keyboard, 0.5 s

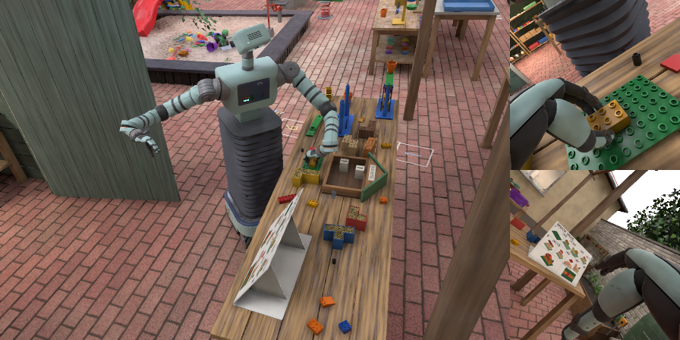R -546 944 1459, 43 79 -44, 55 -61 -56, 81, tips 13 -10 103, 18 89 104, 3 90 105. L 228 1183 1649, 9 95 31, 95 1 -32, 27, tips 14 -19 104, 20 -59 105, 6 -59 104. Base. Camera 1946, -4 59 80, 100 7 0

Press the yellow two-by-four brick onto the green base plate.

L> d7 r38 w3 z9 thumb 0 10 1 index 0 -7 1 middle 0 -8 1
